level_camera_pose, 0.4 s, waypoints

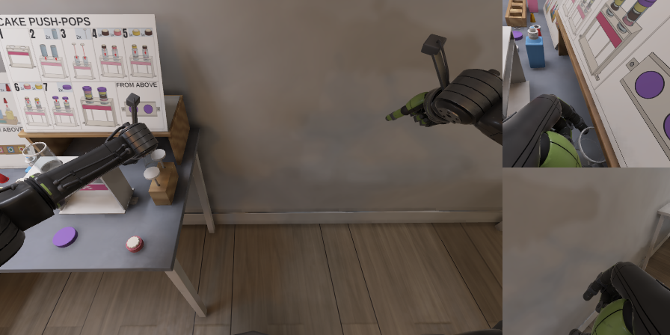R 359 352 488, -29 80 53, 88 0 48, 26, tips 15 18 124, 15 75 126, 6 43 74, -10 40 66, -21 39 59. L -328 516 546, 14 73 67, 98 -18 -1, 27, tips 15 -17 124, 14 -74 125, 6 -45 63, -10 -41 57, -22 -41 51. Base. Head -10 48. Camera 1400, 0 75 66, 100 0 0
R590588372471580553588500548026t500500500i500500500m500500500r500500500l500500500 L418629386514573567598482499027t500500500i500500500m500500500r500500500l500500500 B500500500 E500500

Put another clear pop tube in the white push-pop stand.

Rt500499500m499500500 L419624380507579561598483511012t502473494i504526493r500499499l501501500
